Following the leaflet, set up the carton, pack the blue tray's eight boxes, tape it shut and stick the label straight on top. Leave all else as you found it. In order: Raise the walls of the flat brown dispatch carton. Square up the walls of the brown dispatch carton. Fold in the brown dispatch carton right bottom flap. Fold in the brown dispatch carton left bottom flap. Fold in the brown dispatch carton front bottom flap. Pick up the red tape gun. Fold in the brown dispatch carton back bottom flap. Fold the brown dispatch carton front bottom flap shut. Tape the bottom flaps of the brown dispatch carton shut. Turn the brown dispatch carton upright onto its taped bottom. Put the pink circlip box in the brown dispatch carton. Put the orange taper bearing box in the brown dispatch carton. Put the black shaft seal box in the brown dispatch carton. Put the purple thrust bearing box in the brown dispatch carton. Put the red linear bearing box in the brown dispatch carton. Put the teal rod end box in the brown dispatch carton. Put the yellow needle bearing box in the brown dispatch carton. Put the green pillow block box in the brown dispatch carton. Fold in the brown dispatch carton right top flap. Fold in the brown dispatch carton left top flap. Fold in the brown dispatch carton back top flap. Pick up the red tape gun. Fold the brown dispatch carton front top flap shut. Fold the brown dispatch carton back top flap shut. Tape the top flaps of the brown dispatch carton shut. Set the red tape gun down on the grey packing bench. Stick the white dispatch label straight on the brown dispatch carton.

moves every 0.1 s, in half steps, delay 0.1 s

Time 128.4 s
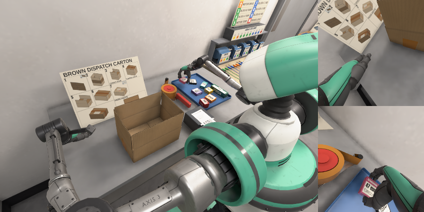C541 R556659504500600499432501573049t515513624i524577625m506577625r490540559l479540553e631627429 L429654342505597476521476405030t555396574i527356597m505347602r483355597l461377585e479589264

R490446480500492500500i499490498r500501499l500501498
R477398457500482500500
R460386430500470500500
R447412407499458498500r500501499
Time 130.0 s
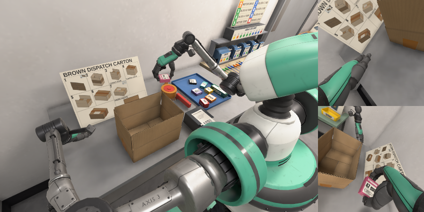C541 R512612428501600500403501474049t515513624i524577625m506577626r490543556l478541551e603613428 L429654342505597476521476405030t555396574i527356597m505347602r483355597l461377585e479589264

R432498378498476501500e446468479
R429500378498478501500e433482464
R428500376498476501500e427484453
R431504376498476501500e437468455
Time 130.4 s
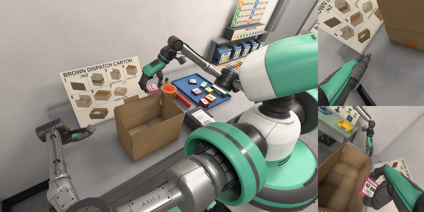C541 R498612403501600500409501458049t515513624i524577625m506577626r490543556l478541551e592605424 L429654343505597476521476405030t555396574i527356597m505347602r483355597l461377585e479589264

R437524384498478501500e453456466
R446542402500482503500e466458473
R468536444500490503500e482478484
R488514481e493492495
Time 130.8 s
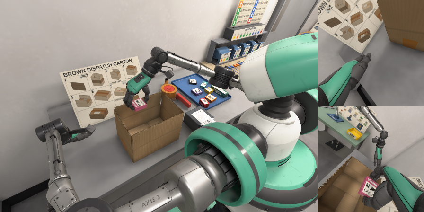C541 R485618380501600500417501444049t515513624i524577625m506577626r490543556l478541551e581597416 L429654342505597476521476405030t555396574i527356597m505347602r483355597l461377585e479589264

R498500501498500501500
hold
hold
R502500499
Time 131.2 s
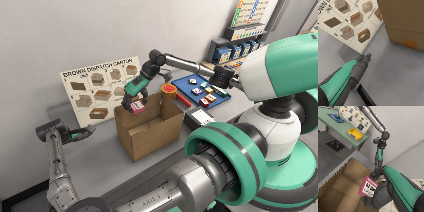C541 R485618379501600500417500444049t515513624i524577625m506577626r490543556l478541551e580596415 L429654343505597476521476405030t555396574i527356597m505347602r483355597l461377585e479589264

hold
R500522500e504502505
R498562501e514502514
R498594501e518502516
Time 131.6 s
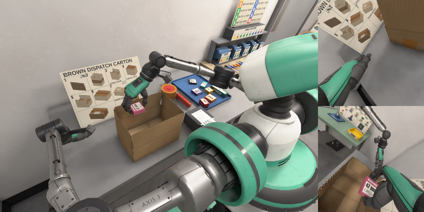C541 R484622379501600500417500444049t515513624i524577625m506577626r490543556l478541551e580596415 L429654342505597476521476405030t555396574i527356597m505347602r483355597l461377585e479589264

R498604501e517500515
R498604501e509508508
R500606503e504530502
R498604501e503546495
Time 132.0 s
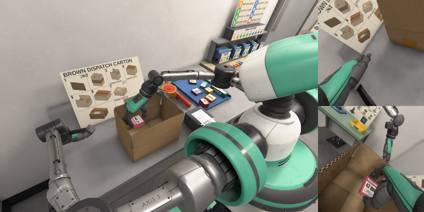C541 R484644379501600500417501444049t515513624i524577625m506577626r490543556l478541551e583597418 L429654342505597476521476405030t555396574i527356597m505347602r483355597l461377585e479589264

R498606501
R500590500
R502564499
R500536500
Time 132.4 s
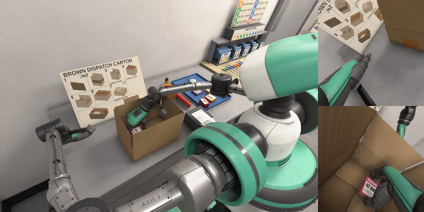C541 R484664379501600499417500444049t515513624i524577625m506577626r490543556l478541551e583607416 L429654343505597476521476405030t555396574i527356597m505347602r483355597l461377585e479589264

R500518500
R500508500
hold
hold
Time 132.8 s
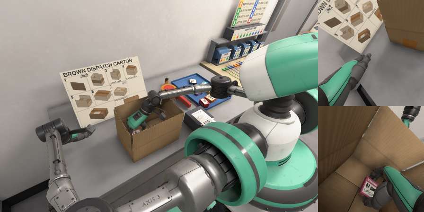C541 R484668380501600499417500444049t515513624i524577625m506577625r490543556l478541551e583610415 L429654343505597476521476405030t555396574i527356597m505347602r483355597l461377585e479589264

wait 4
R501498502
hold
hold
hold
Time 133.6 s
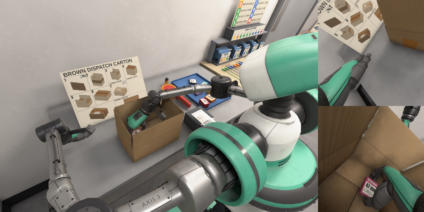C541 R484668380500600500417500444049t515513624i524577625m506577625r490543556l478541551e583610415 L429654343505597476521476405030t555396574i527356597m505347602r483355597l461377585e479589264

Rt500511499i500495499m500494498
Rt500501500i500499500m500499500
Rt500499500i500501500m500501500
Rt500499500i500502500m500502500
Rt500499500i500502500m500502500
Rt500498500i500503500m500503500
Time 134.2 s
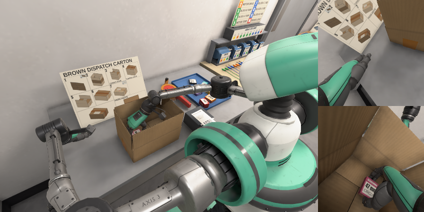C541 R484668380501600499417500444053t515511624i524578625m507578625r490543556l478541551e583610415 L429654343505597476521476405030t555396574i527356597m505347602r483355597l461377585e479589264

Rt500493500i500508500m500509500r500498504l500500502
R500500500t500493500i500510500m500510500l500499503
Rt500495500r500498507l501498506
Rt500499500
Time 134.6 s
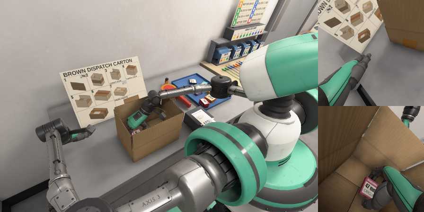C541 R484668380501600499417500444066t515505624i524586625m507587626r490541559l478541553e583610415 L429654343505597476521476405030t555396574i527356597m505347602r483355597l461377585e479589264

Rr500500504l500500503
Rr500500502l500500502
R500470500r500500502l500500502
R500416500
